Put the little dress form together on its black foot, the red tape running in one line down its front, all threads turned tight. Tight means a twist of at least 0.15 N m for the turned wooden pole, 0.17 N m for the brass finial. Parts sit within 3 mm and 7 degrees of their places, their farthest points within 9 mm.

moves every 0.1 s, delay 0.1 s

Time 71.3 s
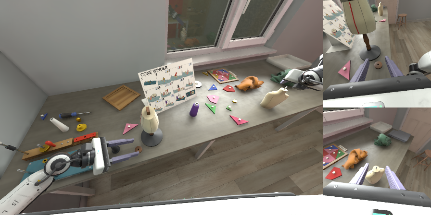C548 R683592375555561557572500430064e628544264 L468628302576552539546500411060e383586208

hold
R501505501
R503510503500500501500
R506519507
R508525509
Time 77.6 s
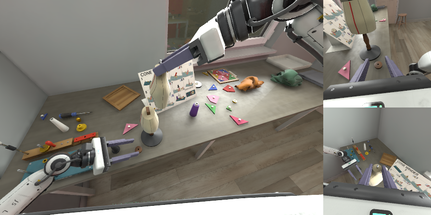C548 R494540326427562528536501593035e609531290 L468628301576553539546500411060e383586208

R481511491e490501507
R493510496500499500500
R498505499
R500502500
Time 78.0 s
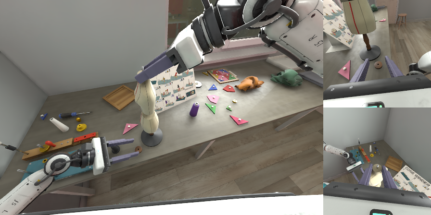C548 R484543322424561523529501596035e603531294 L468628301576553539546500411060e383585208

R501501500
hold
hold
R500500500
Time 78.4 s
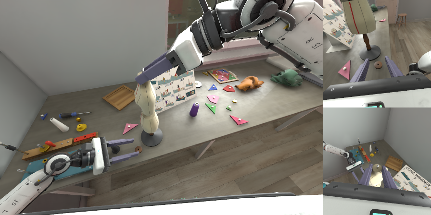C548 R484544322425562523529501596035e603532294 L468628301576553539546500411060e383585208

hold
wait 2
R499502501
R498504501
R498504501
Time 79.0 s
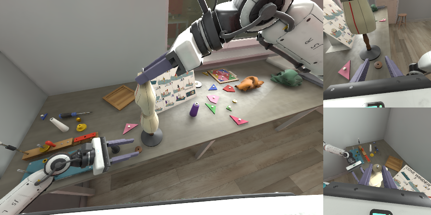C548 R484544322425562523529501596035e603532294 L468628301576553539546500411060e383585208

R499503500
R500503500
R501505500
R501506500
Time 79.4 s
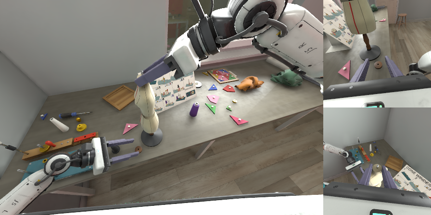C548 R483546322424561523529501596035e603533294 L468628301576553539546500411060e383585208

R500508500500500500500
R500509500
R501510500
R501509500
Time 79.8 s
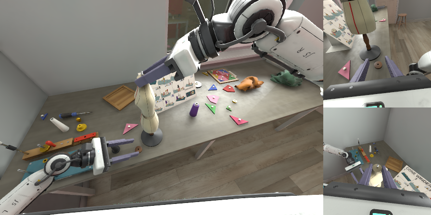C548 R483548322424560523529500596035e604535294 L468628302576553539546500411060e383586209

hold
hold
hold
R500501500
R500503500
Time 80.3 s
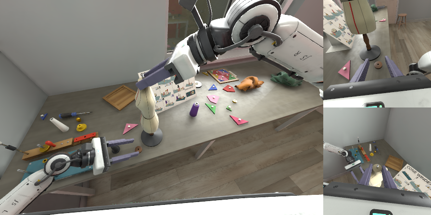C548 R483549322424561523529500596035e604535294 L468628302576553539546500411060e383585208

R500506500
R500507500
R500506500
R500505500
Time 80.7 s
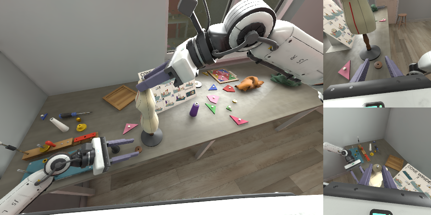C548 R483551322424561523529501596035e604536294 L468628302576553539546500411060e383586209

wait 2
R500502500
R500501499500500499516
R500500499
hold
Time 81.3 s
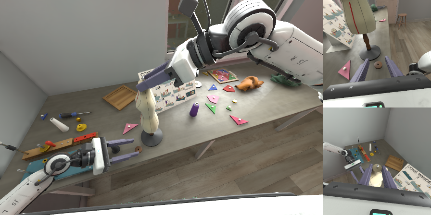C548 R483551322424561523529500596035e604536293 L468628302576553539546500411060e383586208

hold
hold
hold
R502495500
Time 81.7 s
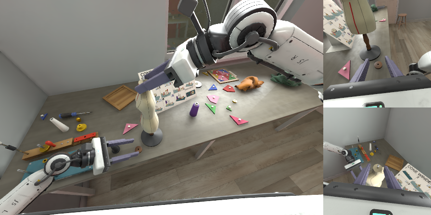C548 R483551322424561523529500596051e604536293 L468628302576553539546500411060e383585208

R505489500
R511481500
R519475503499502499540
R529472509499507499540
